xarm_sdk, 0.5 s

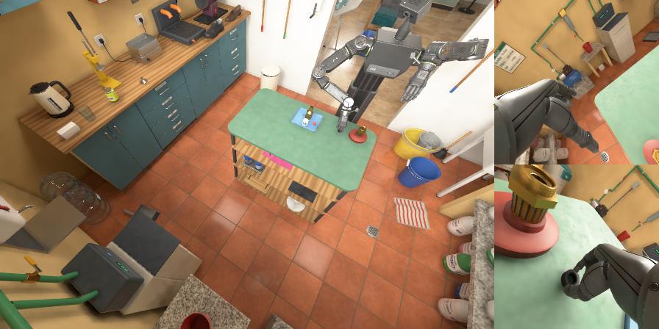R 470 -123 877, 0 0 -100, 99 15 -1, 16, tips 13 19 104, 13 57 105, 6 36 57, -8 34 51, -17 34 46. L 590 32 1349, 0 0 -100, -99 17 0, 81, tips 13 10 103, 18 -89 104, 3 -90 105, -11 -90 102, -24 -88 86. Base. Camera 1669 -403 2045, -49 -19 -85, -36 93 0
right.set_servo_cartesian([469.7, -122.8, 877.0, -179.7, 0.1, 98.7])
right.set_gripper_position(164)
right.move_thumb(12.7, 18.8, 104.3)
right.move_index(13.0, 57.4, 105.5)
right.move_middle(5.6, 36.4, 56.8)
right.move_ring(-8.4, 34.1, 51.2)
right.move_little(-17.5, 33.8, 46.3)
left.set_servo_cartesian([590.1, 32.4, 1349.2, 179.8, 0.1, -99.8])
left.set_gripper_position(850)
left.move_thumb(12.7, 10.3, 103.3)
left.move_index(17.7, -89.0, 104.3)
left.move_middle(3.3, -89.5, 105.3)
left.move_ring(-10.5, -90.1, 102.1)
left.move_little(-23.7, -87.9, 85.7)
base.move(0.0, 0.0, 0.0)

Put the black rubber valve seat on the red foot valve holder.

right.set_servo_cartesian([469.1, -122.0, 897.5, -179.7, 0.1, 98.7])
right.set_gripper_position(10)
right.move_thumb(13.6, 34.2, 100.3)
right.move_index(14.9, 42.5, 101.3)
right.move_middle(5.6, 37.5, 53.1)
right.move_ring(-8.3, 34.9, 47.3)
right.move_little(-17.9, 34.7, 43.4)
left.set_servo_cartesian([590.1, 32.5, 1349.2, 179.8, 0.0, -99.8])
base.move(-0.1, 0.2, 0.0)
